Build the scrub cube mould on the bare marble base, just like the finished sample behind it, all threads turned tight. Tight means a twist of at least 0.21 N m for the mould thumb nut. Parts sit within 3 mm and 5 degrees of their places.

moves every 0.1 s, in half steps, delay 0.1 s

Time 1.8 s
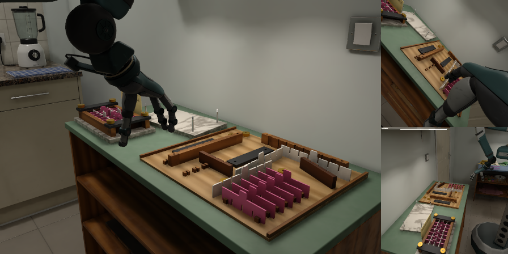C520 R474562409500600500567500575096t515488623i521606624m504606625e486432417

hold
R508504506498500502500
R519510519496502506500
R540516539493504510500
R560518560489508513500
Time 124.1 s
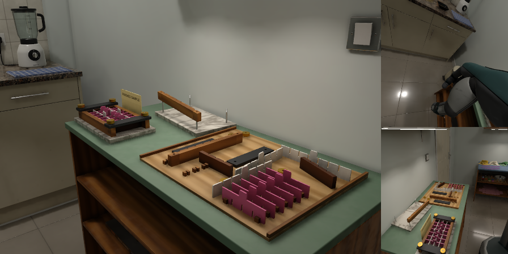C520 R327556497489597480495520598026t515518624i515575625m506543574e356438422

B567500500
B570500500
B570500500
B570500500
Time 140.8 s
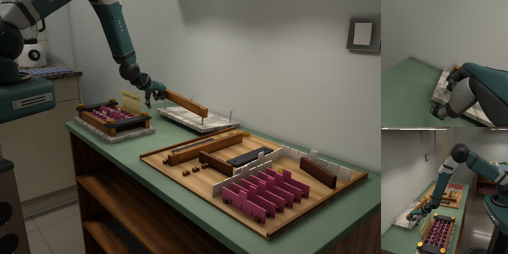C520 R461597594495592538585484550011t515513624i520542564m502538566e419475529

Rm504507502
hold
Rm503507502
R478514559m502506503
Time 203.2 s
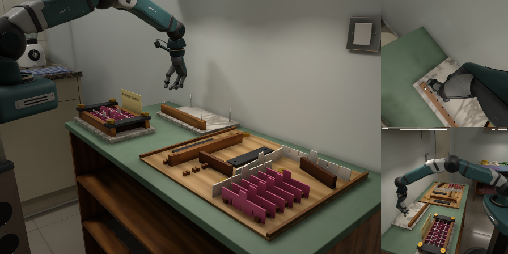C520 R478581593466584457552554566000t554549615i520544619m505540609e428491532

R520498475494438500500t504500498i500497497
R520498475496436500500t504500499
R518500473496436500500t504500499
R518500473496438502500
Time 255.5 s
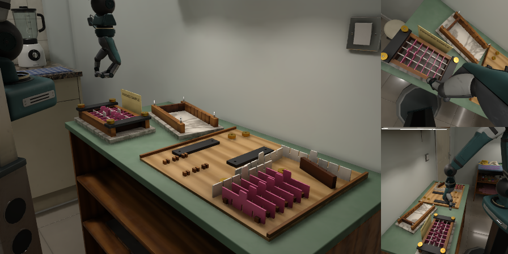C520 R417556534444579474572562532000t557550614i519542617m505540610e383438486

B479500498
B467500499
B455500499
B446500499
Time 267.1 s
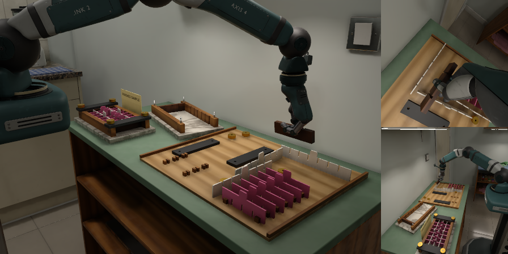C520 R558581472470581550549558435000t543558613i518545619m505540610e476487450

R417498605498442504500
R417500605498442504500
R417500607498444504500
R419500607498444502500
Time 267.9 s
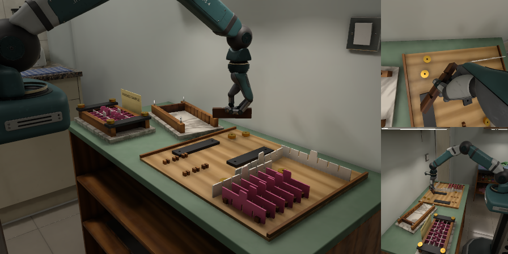C520 R522581515441580508580560490000t543558614i518545619m505540610e463477473

R415500607498444502500
R416504603498446502500
R424518594498452502500
R439536576498460502500
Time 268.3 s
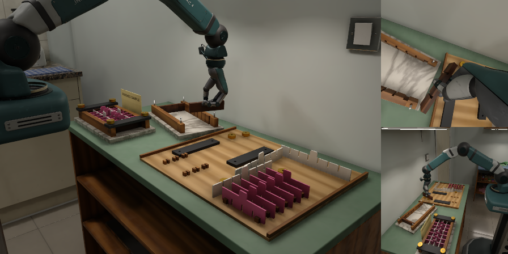C520 R505582536441579484577561520000t543558614i518545619m505540610e456479485

R465544546500476502500
R485542519500490500500
R498526504
hold
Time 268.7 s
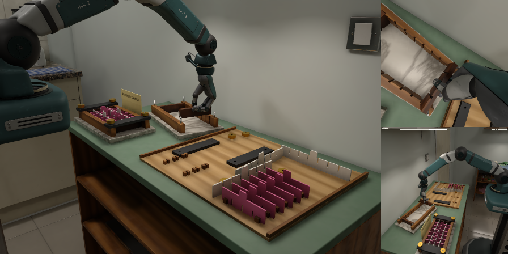C520 R500590542443579477573562528000t543558614i518545619m505540610e455485490

hold
hold
R500502498
R500506498
R500510498
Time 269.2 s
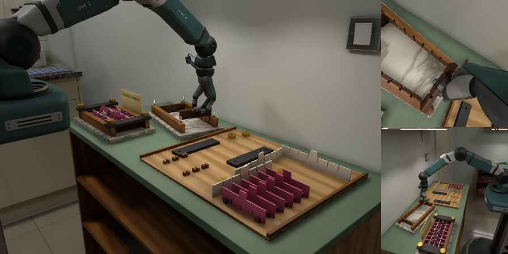C520 R500591542443579477574562528000t543558614i518545619m505540610e455485490

R502512500
R502512500
R500508500
hold
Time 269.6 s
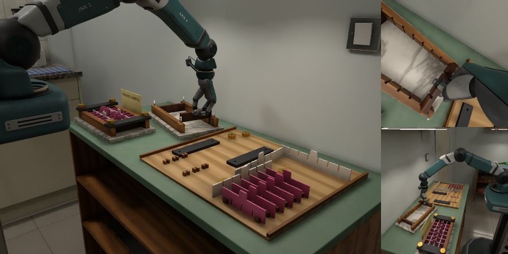C520 R500593542443579477574562528000t543558614i518545619m505540610e456487491

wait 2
R500502500
R500506500
R500510500
R500510502
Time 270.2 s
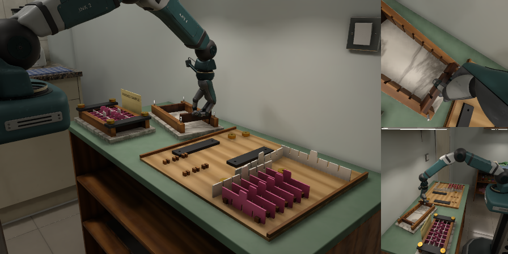C520 R500594542443579477574562528000t543558614i518545619m505540610e456487491

R500510502
R498510502
R498510500
R500510500
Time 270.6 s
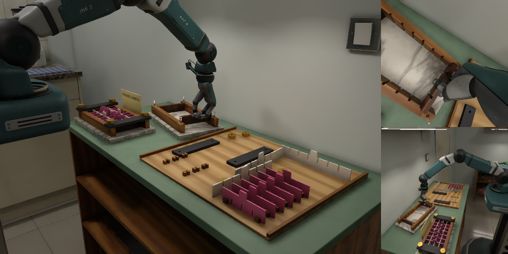C520 R500596542443579477574562528000t543558614i518545619m505540610e456489491

R500510500
R500510500
R500512500
R500512500
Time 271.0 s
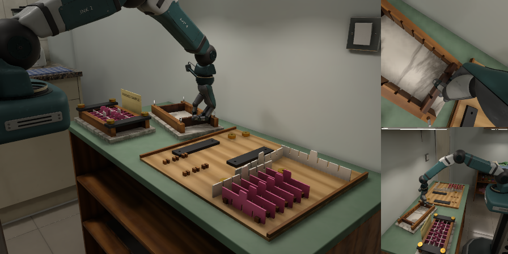C520 R500598542443579477574562528000t543558614i519545619m505540610e457490492

R500510500
R500510500
R500508500
hold
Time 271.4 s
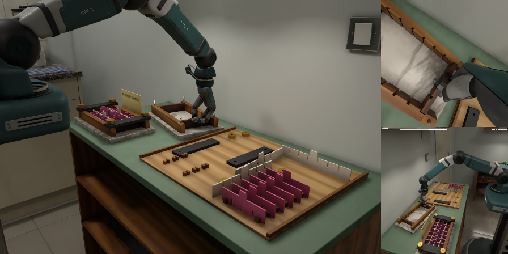C520 R500601542443579477574562528000t543558614i519544618m505540610e457491492

hold
Rt511484504i500501500
Rt513474506i500501500
Rt514468506i500501500
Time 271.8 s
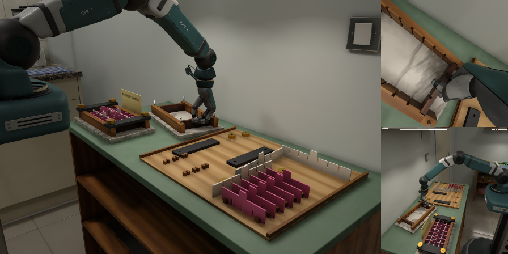C520 R500601542443579477574562528000t551545618i519544618m505540610e457491492

Rt512489499
Rt510509494
Rt508517491
Rt504514493
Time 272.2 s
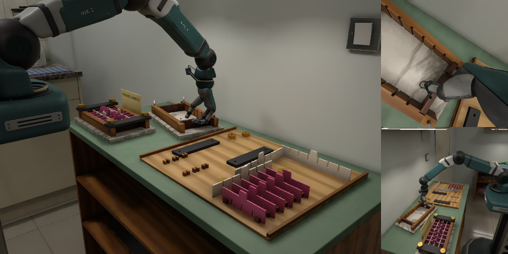C520 R500601542443579477574562528000t565541614i519544618m505540610e457491492

Rt501508496
Ri500500501
hold
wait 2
R500490498
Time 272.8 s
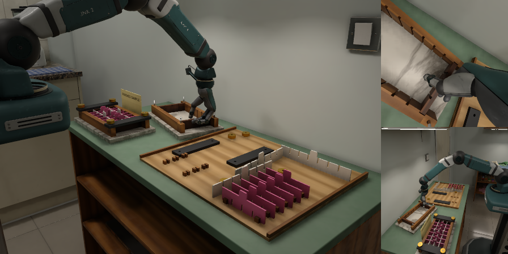C520 R500601542443579477574562528000t566549610i519544619m505540610e457491492

R500478498
R500460498
R500450498t499500500
R500454498t495501502
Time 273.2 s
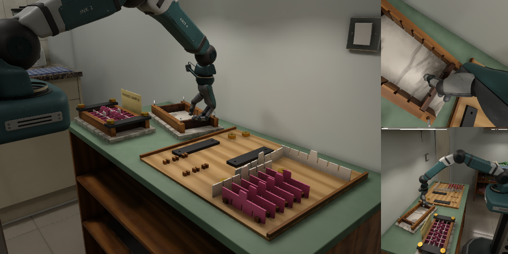C520 R500595542443579477574561528000t566549610i519544619m505540610e456487491

R500468500t493501503
R500484500t493501503
R500494500t495500502
Rt497500501
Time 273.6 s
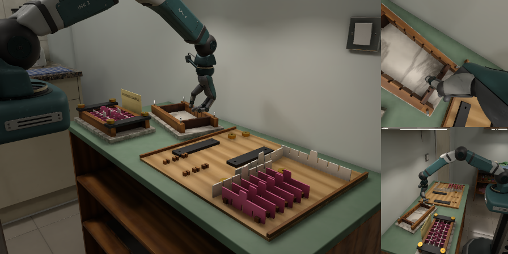C520 R500589541443579477574561528000t559550613i519544619m505540610e455484490

hold
Rt490499504i501499499
hold
hold
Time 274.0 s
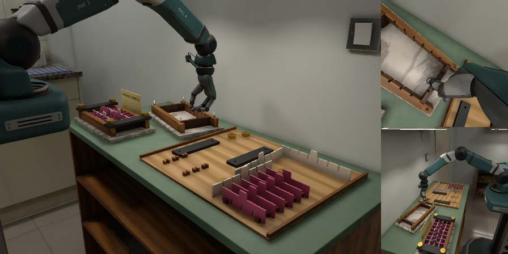C520 R500589541443579477574562528000t552549616i519544618m505540610e455484490

Ri501500500
hold
hold
hold
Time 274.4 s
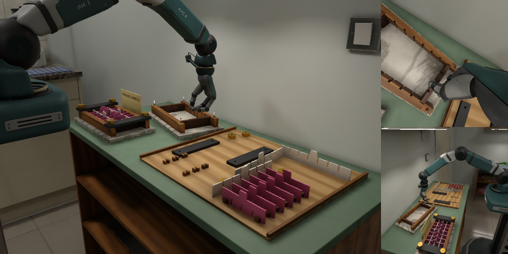C520 R500589541443579477574562528000t547548618i521543618m505540610e455484490

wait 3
R506482494500502500500
R517466483502508498500
R543468457502522496500
R568484430502536496500
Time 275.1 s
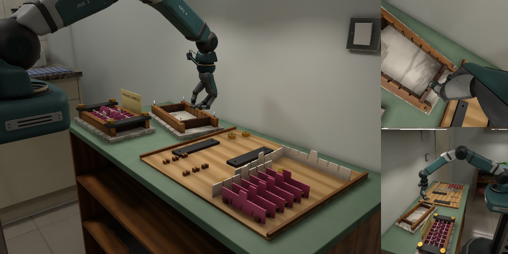C520 R503585539443580480575561526000t547548618i521543618m505540610e456481486

R589494413504544496500
R594498406504548494500
R594498404504548494500
R594500402504548494500
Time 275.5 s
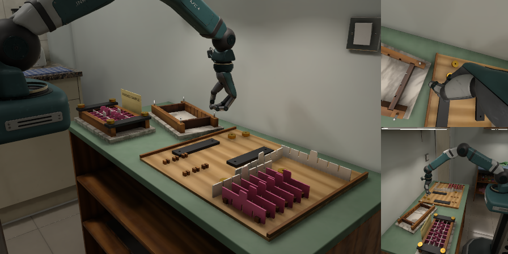C520 R521584522442582501582558501000t547548618i521543618m505540610e463480475

R594500402504550494500
R594500404504550494500
R592500403504548492500
R592500403504548492500
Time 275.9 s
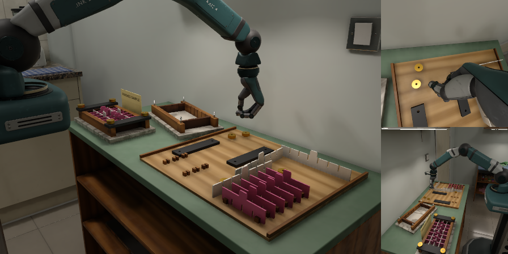C520 R541584503450583524579555474000t547548618i521543618m505540610e471483464

R594500402506550492500
R594500404506550492500
R592500403506548492500
R590502405506548494500
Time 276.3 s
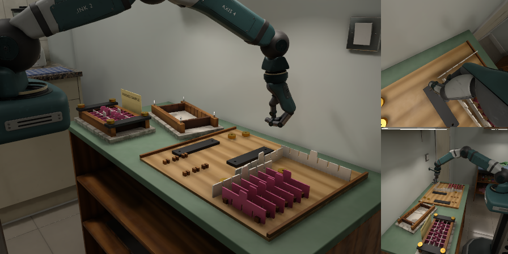C520 R561584483466584542568553449000t547548618i521543618m505540610e478492454

R583510413506544494500
R571522426504538494500
R545532455504524494500
R519536479502512496500
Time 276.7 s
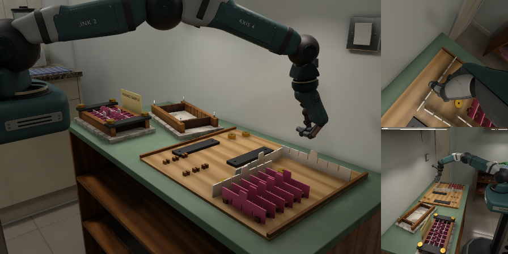C520 R577586467483583553552553433000t547548618i521543618m505540610e483507446

R506524494
hold
hold
hold
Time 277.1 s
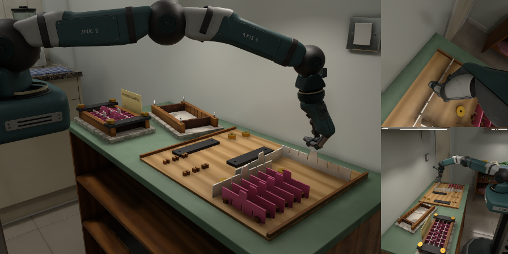C520 R579591465486583554551553432000t547548618i521543618m505540610e483510446

R498518500
R498536500
R498544500
R500538502
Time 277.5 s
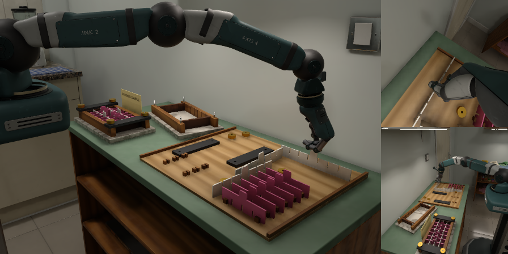C520 R579595465486583554551553432000t547548618i521543618m505540610e484513446

R502530502
R504520502
R502512500
hold
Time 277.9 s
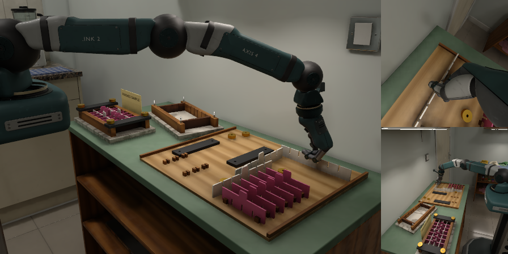C520 R579601466486583554551553432000t547548618i521543618m505540610e484519446

hold
hold
Rt491510497
hold
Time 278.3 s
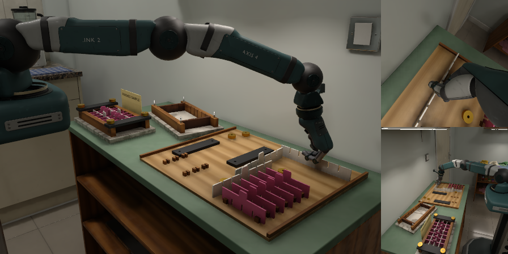C520 R579601466486583554551553432000t545550617i521543618m505540610e484519446

Rt491508497
Rt492507497
Rt492507497i500499499
Rt492507497i499498499
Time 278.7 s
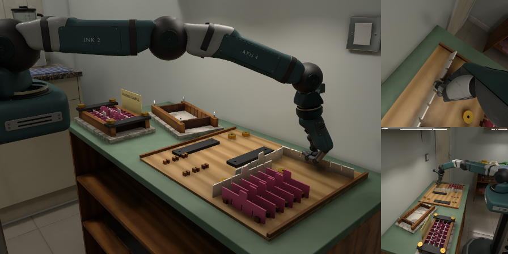C520 R579601466486583554551553432000t538557615i521544618m505540610e484519446

Rt492507497i499497498
hold
hold
R500488500
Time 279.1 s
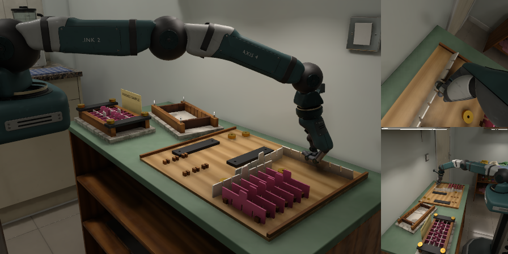C520 R579601466486583554551553432000t535558615i519544618m505540610e484519446

R500476500
R500464500
R500458500
R500458500
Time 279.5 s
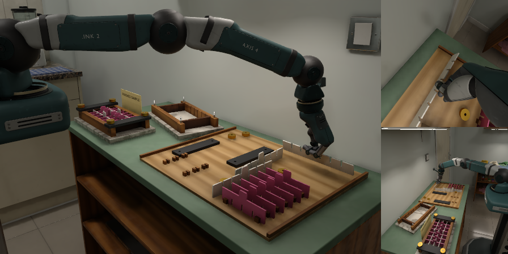C520 R579595466486583554551553432000t535559615i519544618m505540610e484513446

R500464500
R498478500
hold
hold
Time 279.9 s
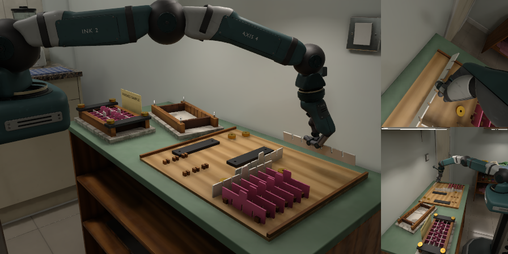C520 R579590466486583554551553432000t535559615i519544618m505540610e483509446

hold
R500478500
R498456504
R485434521500500502500
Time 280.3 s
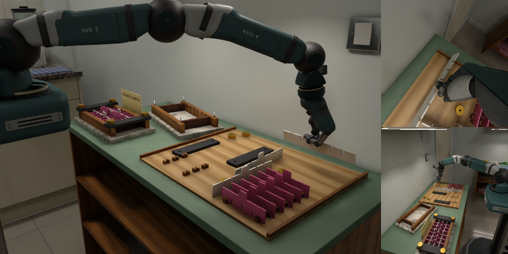C520 R579585466486583554551553432000t535559615i519544618m505540610e483506446

R465432542502502506500
R446448571502502508500
R428476592501504510500
R422496603501504510500
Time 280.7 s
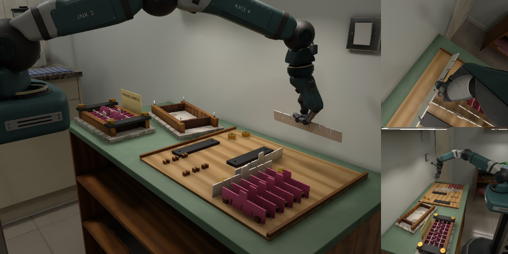C520 R569575479483582555547556432000t535559615i519544618m505540610e477491452

R419500605501504510500
R419500605499504512500
R419500605499504512500
R419500605497504512500
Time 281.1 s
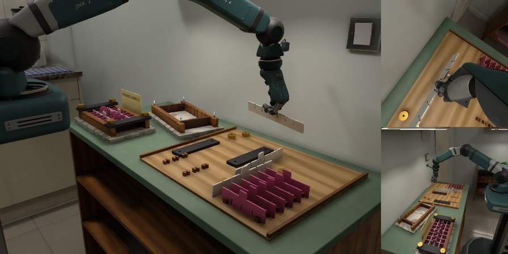C520 R552575501479580556540559430000t535559615i519544618m505540610e471482463

R419500605497506510500
R419500605497506510500
R420500603495504510500
R420500603495504510500
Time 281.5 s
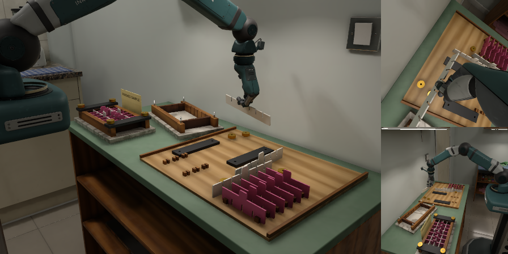C520 R535575523476580555533560427000t535559615i519544618m505540610e464480474

R419498605494504508500
R420498603494504508500
R420500603492504507500
R420500603492506507500
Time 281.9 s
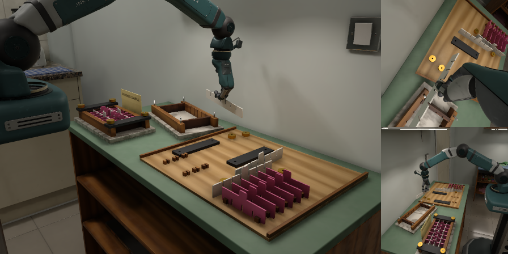C520 R517575545473581552527558424000t535559615i519544618m505540610e457482486

R420500603492504505500
R422500603492504504500
R424502602492504504500
R430514592492504504500
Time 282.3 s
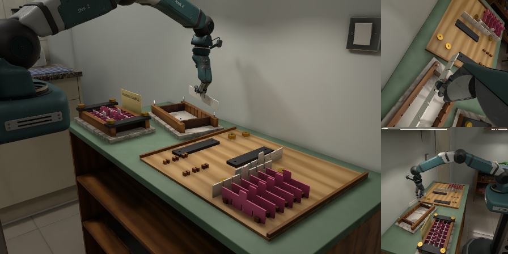C520 R501575567472583548523554419000t535559615i519544618m505540610e450491498

R441530575492504502500
R465540544
R487540519498500500500
R500524504
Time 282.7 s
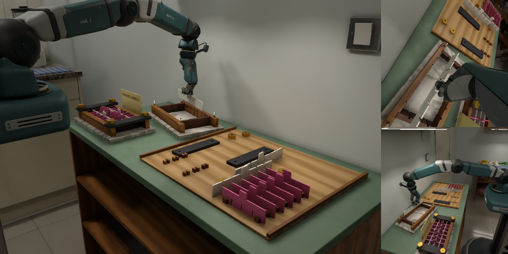C520 R492583578472585545521551416000t535559615i519544618m505540610e447504506

hold
R502500498
R502500498
hold
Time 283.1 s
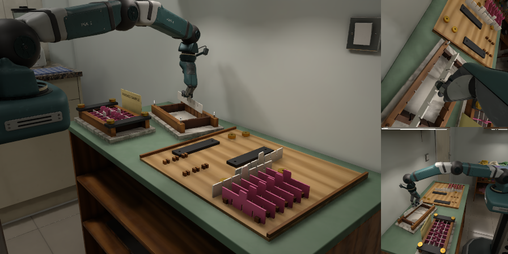C520 R492584578472585545521551417000t535559615i519544618m505540610e447505506

hold
R500502498
R500506498
R502510498
R502512500
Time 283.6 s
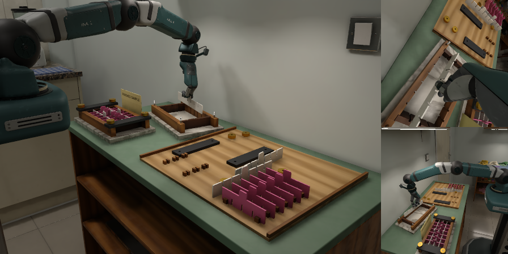C520 R492584577472585545521551417000t535559615i519544618m505540610e447505506

R500512500
R500512498
R500510498
R502510498
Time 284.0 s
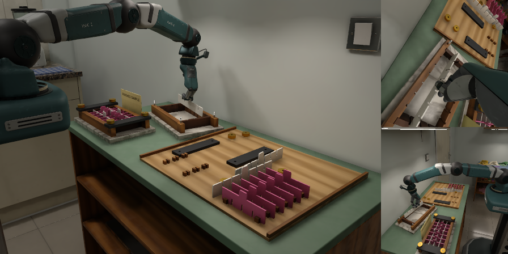C520 R492587577472585545521551417000t535559615i519544618m505540610e448507506

R502508500
R500508500
R500508498
R500510498
